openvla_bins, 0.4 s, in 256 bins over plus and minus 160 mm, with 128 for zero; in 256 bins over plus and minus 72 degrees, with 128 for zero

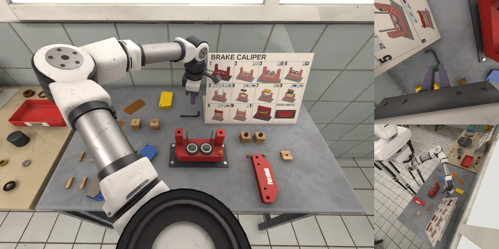R 28 -105 703, 0 61 79, -18 78 -60, 12. Base. Head -3 52. Camera 605, 0 -62 -79

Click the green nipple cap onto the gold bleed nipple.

158 162 55 128 142 144 0 128 128 128 128 128
